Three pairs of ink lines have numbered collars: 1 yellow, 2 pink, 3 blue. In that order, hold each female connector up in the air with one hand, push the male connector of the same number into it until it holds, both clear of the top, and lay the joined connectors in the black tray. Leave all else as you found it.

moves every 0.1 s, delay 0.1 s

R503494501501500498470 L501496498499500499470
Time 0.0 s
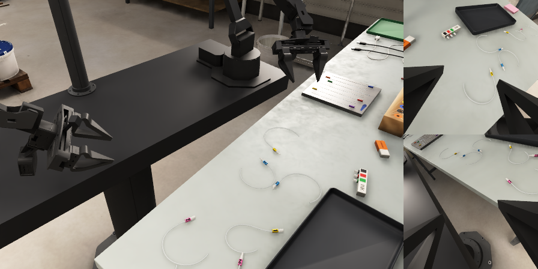C539 R456607372576562522528500404066 L570604439506568427400509499066

R512494498500502499500 L495497495498498499500
R527493495498504501500 L484498489496495499500
R549494488496509503500 L467508483496492502500
R568496481495513505500 L450521478498491507500
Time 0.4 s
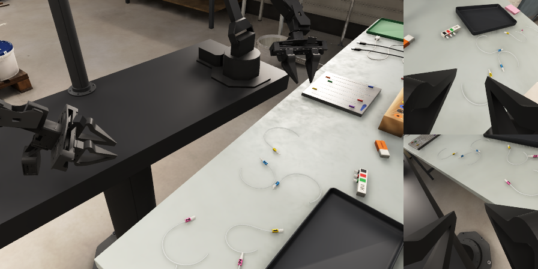C539 R461607372575564518525498403036 L566605436509567427400508495036

R577499476495515506500 L444531474501489509500
R578502476495514507500 L449534473503487508500
R576502476495513507500 L460532474505485504500
R578501474497513507500 L477530478506484499500
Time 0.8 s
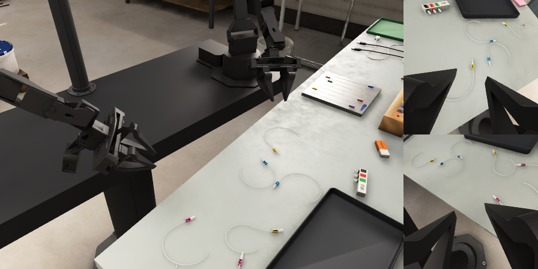C539 R482609365571570504512494401036 L550614429511570429401499484036

R580500474498513506500 L491524481505484496500
R583501474499512505500 L499513486
R583503475501511505500 L501504490
R578509478503508504500
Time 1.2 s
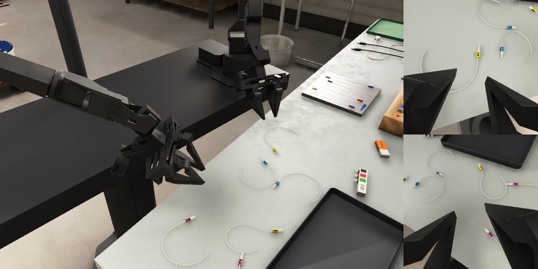C539 R509613356563577492498492400036 L546623425523574437405503469036

R568514482504506504500
R550516488504504504500
R532514494504502504500
R518505499
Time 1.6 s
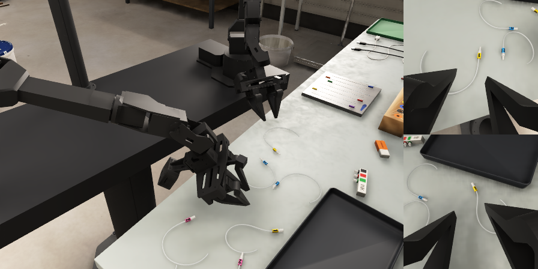C539 R526621351557582492493495400036 L546623425523574437405503468036

L499495494498500499500
hold
hold
R510493498500501498489 L502499487500499500489
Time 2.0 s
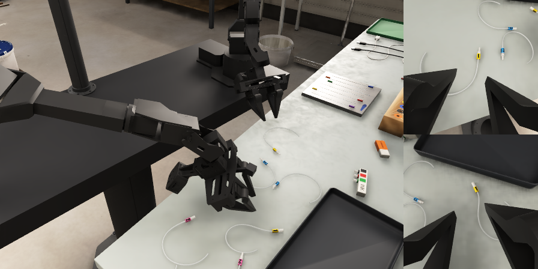C539 R528623351555583493493496400036 L546623425524574437405504469036

R515498496 L503504478501499499500
R522506492500502497500 L504511467503499499500
R527511488499502495500 L504516460504499500500
R528513487500503495500 L505518459504499500500
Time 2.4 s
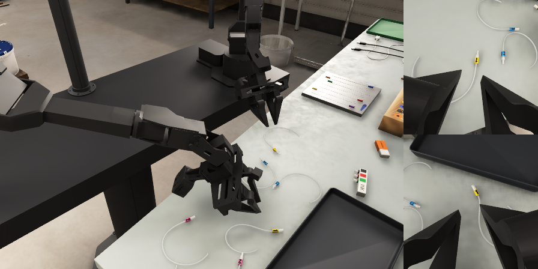C539 R532627350555583492492496400025 L547627418525576440405506468025

R526512487500504495500 L504518463503499500500
R522508490500503495500 L503516471503499500500
R519505493 L502513478502499500500
R515500496500501495500 L502509484
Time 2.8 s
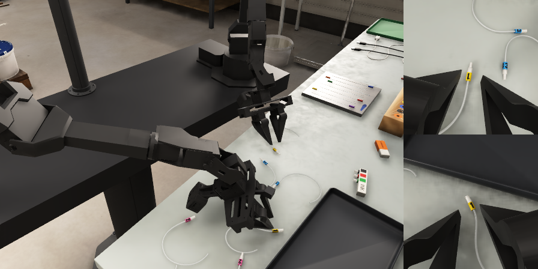C539 R538635347557582491489496401025 L548634409526579445406508468025

R512497497 L502505489500499500500
R507497498500500497500 L501503495500499500500
R503499498500500498500 L501503500501500499500
R502499498500500499500 L501503502501500499500
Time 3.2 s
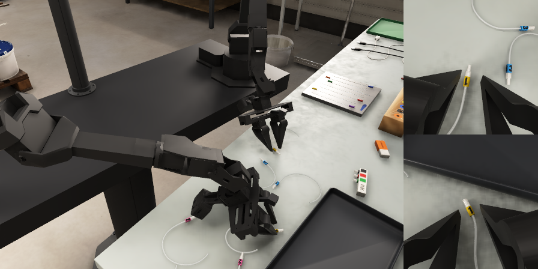C539 R540638347557582491489497401025 L548636408526580446406508467025

R501498499500500499494 L501502503501500499494
R501498499 L500503503501500500500
R502494499 L500502503501500500500
R504487499500500497500 L500498499500500500500
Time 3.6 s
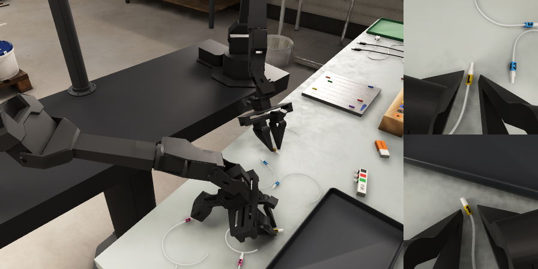C539 R539639346557582490488496401019 L548638409526581448406509467019

R507481499500500496500 L499492495498500500500
R507479499 L499491494
hold
hold
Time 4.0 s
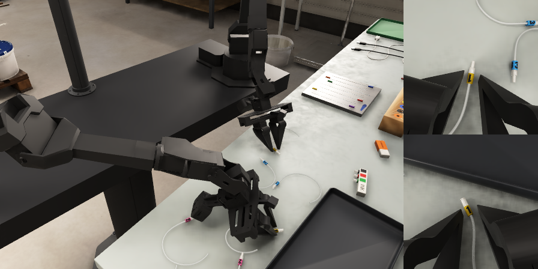C539 R540639346557582490488497401019 L548638409526581448406510467019

hold
hold
R506480499500500496481 L499491494497501500481
hold
hold
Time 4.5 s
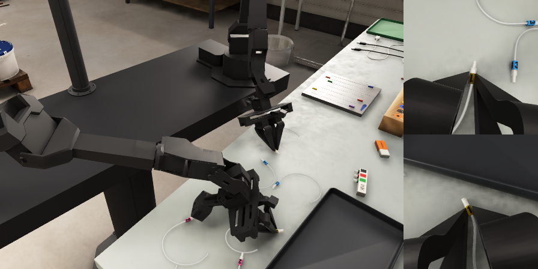C539 R540639346557582490488497401006 L548638409526581448406510467005

hold
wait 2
R505463500498500495500 L499478494494502500500
R504443501494500493500 L498462494490506499500
R503416502482496489500 L498440493486516499500
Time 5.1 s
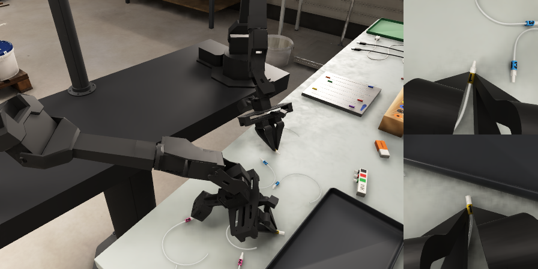C539 R539639346557582490488496401006 L548636408526581447406509468005

R500391505468491485500 L496425493484527498500
R487386512457486484500 L491417487483536498500
R469395518451483487500 L482418480484541497500
R449416524450481491500 L467434470490545498500
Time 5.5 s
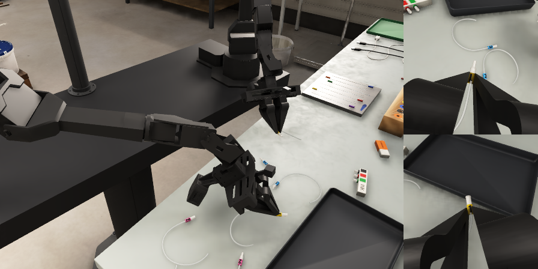C539 R537616346565569469494464407006 L546615406509571430400508495005

R434437527449478494500 L454451460496547498500
R425454528450476495500 L445467454501546498500
R424465531451472494500 L443480452505545496500
R434469537454469491500 L445487454507542494500
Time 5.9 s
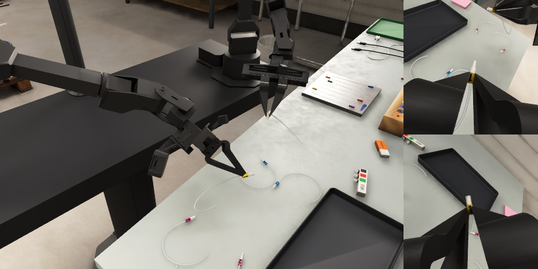C539 R516603355576546454511421439006 L532602395474569432411509544005

R450472542458466488500 L451490459508538492500
R474481539466468488500 L462492467508531492500
R494490531474474490500 L473493475506523492500
R504493518484483492500 L485494484504514495500
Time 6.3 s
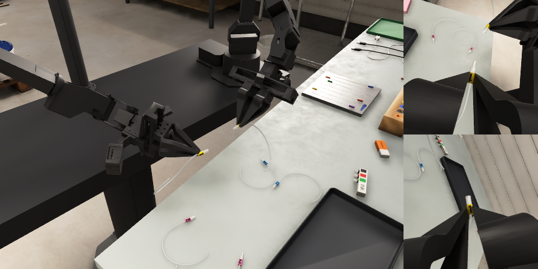C539 R501600366591524467517404479006 L518600384457576452433509574005

L493493490501507497500
hold
hold
L499492496
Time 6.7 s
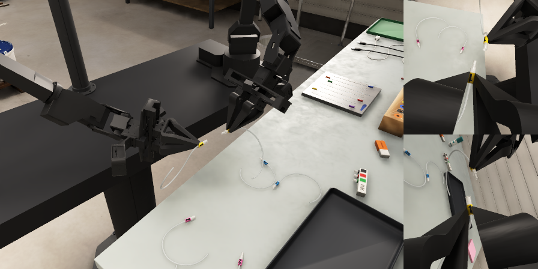C539 R502599371597514478513401494006 L515601381455581461443508582005

hold
hold
hold
hold
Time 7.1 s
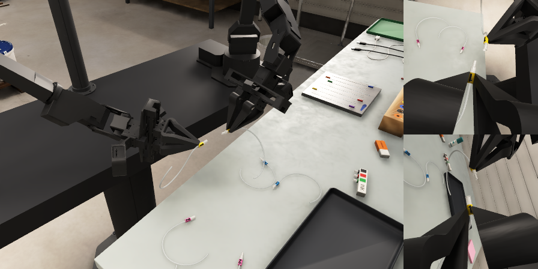C539 R502599371597514478513401494006 L515601381455581462443508582005

hold
hold
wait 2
L492496495501500497500
L486500494503500495500
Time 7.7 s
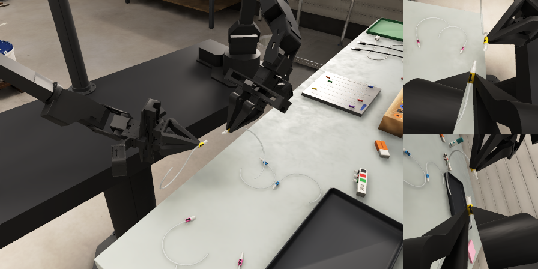C539 R502599371597514478513401495006 L515601380456581462443507582005

L480503494505500493500
L479502495505500492500
L486499495
L493495496500500496500
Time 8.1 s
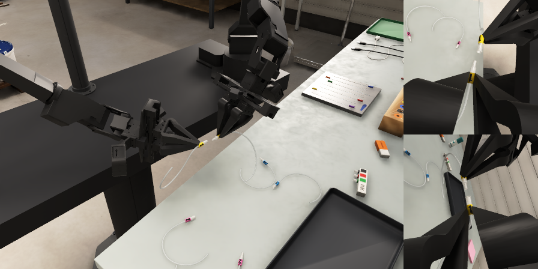C539 R502599371597514478513401495006 L509604380462587468443505582005

hold
hold
hold
hold
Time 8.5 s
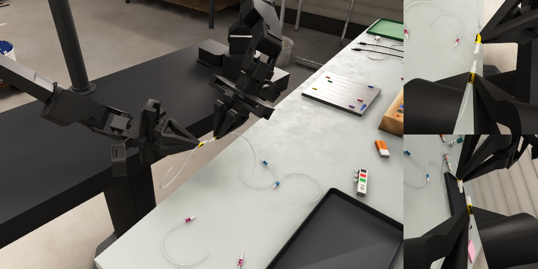C539 R502599371597514478513401495006 L509605380464588468443506582005

hold
hold
hold
hold
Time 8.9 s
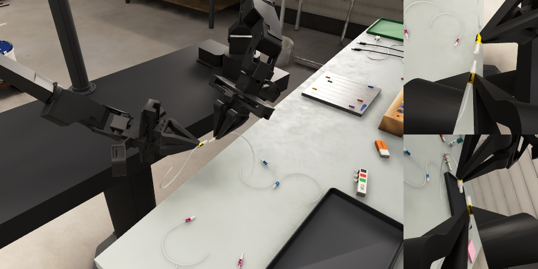C539 R502599371597514478513401495006 L509605380464588468443506582005

L499488493499497505500
L498485492499494509500
L499485492499494509500
L500488493
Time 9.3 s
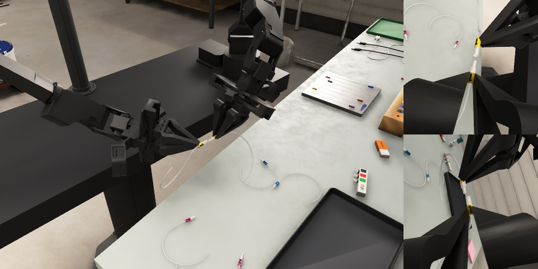C539 R502599371597514478513401495006 L508604379461586468440503580005

hold
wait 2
R501494501499499499500 L498492496498501500500
R501494502498499499500 L496493497497502499500
R501493504498498499500 L493493499497503498500
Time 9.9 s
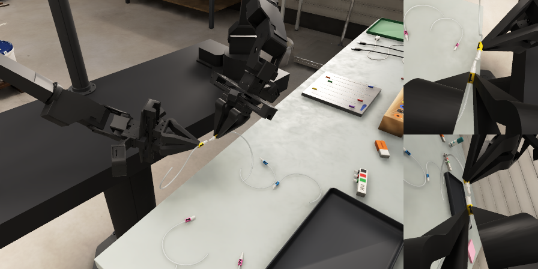C539 R502599371597514479514401495006 L508603379459585468439501579005

R501493507 L491492499
R500493507499498498500 L492492499
L494491499498501500500
R500493506500498498500
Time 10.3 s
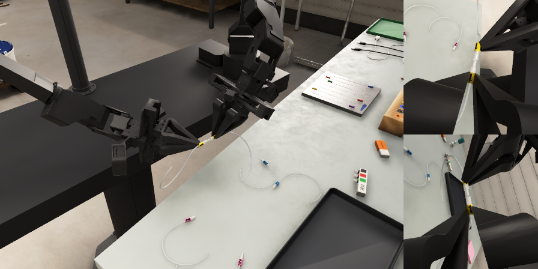C539 R502599371597514479514401496006 L507604379460586468440502580005

hold
R500493506
hold
hold
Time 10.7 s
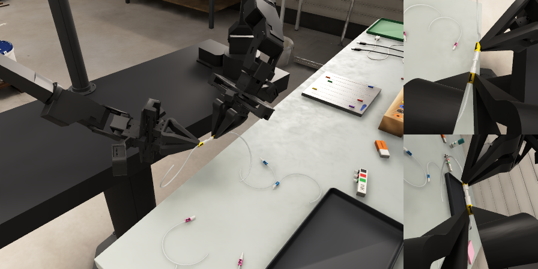C539 R502599371597514479514401496006 L507604379460586468441502580005

hold
R498492519500495498500 L484489500497503501500
R496491533500492498500 L473487501496504502500
R495490545500490498500 L464485502496506503500
R494489555499487498500 L457484502495507503500
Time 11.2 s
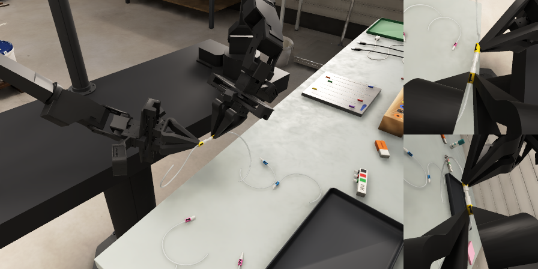C539 R502599371597514480514401496006 L507604379460586468441502581005

R492488564499485497500 L450482503495508504500
R492487570499484497500 L445481504494509504500
R492486571499483497500 L444481504
hold
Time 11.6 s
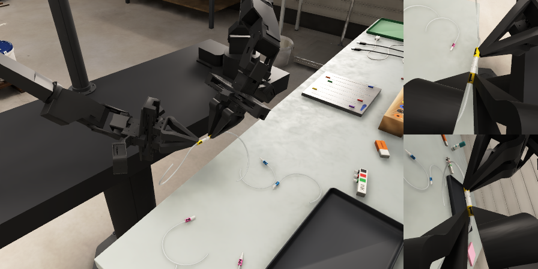C539 R502600373597514481514401496006 L506604379460586468442503581005

L447481504495508505500
hold
hold
hold
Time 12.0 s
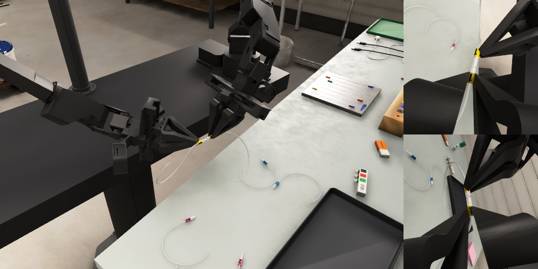C539 R502600373597515481514401496006 L506604379460586468442503581005

hold
R496487548498489497500 L462484503496505504500
R499489528499494497500 L477487501497503503500
R500491508499498498500 L493489500498500502500
R501493491499502498500 L505491499499498501500
R501493487500503498500 L508492498
hold
R502493492500502498500 L504491498
R502493496500501498500 L501491498498499501500
R502492498 L500491498
hold
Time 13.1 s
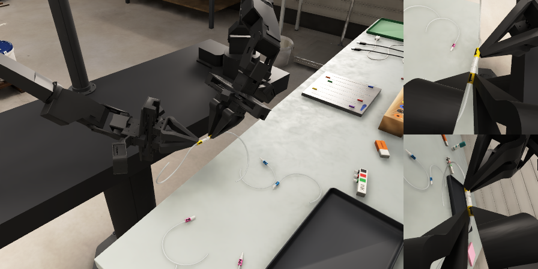C539 R502600373597514481514401497006 L506604379460586468441503581005

R502492498500500498500
hold
hold
R502493498500500498522
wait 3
R500492499501501498500
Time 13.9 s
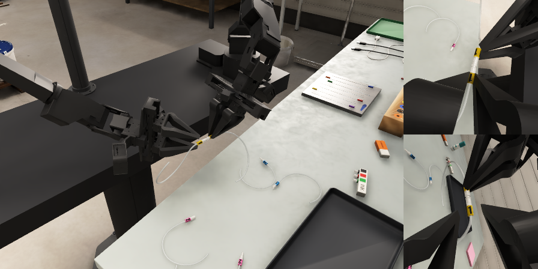C539 R502599373597514481514401497028 L506604379460586468441503581005

R493486501506504498500
R483481502513508497500 L502491497
R470478504522514497500 L511492490
R460476502530519496500 L524492480497498501500
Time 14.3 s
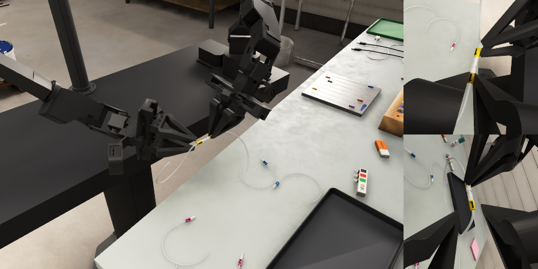C539 R498599373595517475514402485028 L506604379460586468441502581005

R456482494534523497500 L542492467496496500500
R455488484536527498500 L558492458494493500500
R460493473537530500500 L568492453493492500500
R465496466537531500500 L572492451493492500500
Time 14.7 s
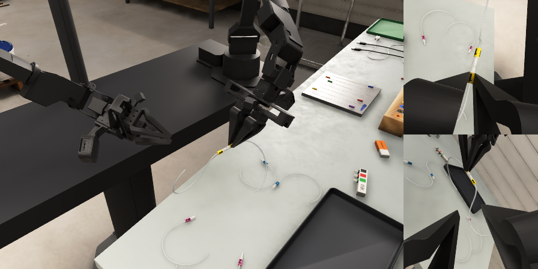C539 R484598370586529458504415448028 L521604369462585463437505578005

R471497462538532499500 L572492450492492500500
R476496460538532498500 L571493451492492500500
R479497458538533498500 L569496451490492500500
R481497459537533497500 L566502452490492500500
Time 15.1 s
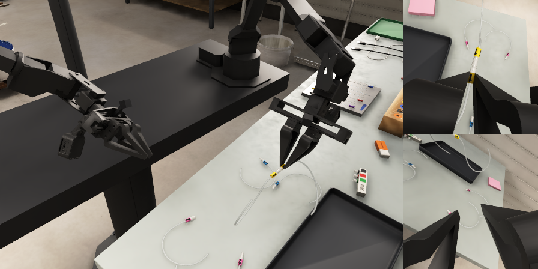C539 R475601357568550447481442421028 L544605354466583455431510571005

R482496459537533496500 L560516456491492500500
R483495460536533495500 L551531463493493500500
R484495462535532494500 L535543474496495500500
R486494465532530493500 L520547483499497501500
